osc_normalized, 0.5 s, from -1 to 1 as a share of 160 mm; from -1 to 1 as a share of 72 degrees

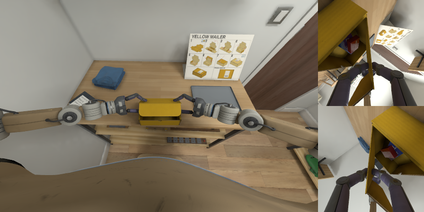R 403 -52 145, 37 88 -29, -66 3 -75, 0, tips 0 -10 144, 0 7 145. L 393 106 147, 45 -85 -27, 64 10 76, 1, tips 0 7 144, 0 -10 144. Base. Head 5 57. Camera 86 6 601, 54 5 -84, 8 -100 0

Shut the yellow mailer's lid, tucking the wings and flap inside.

[-0.005, -0.022, -0.001, 0.000, 0.000, 0.000, 0.93, 0.000, -0.190, 0.107, 0.000, 0.264, 0.182, -0.005, 0.023, -0.002, 0.001, -0.006, -0.003, 0.93, 0.000, 0.164, 0.089, 0.000, -0.207, 0.113, 0.000, 0.000, 0.000, 0.000, 0.000]
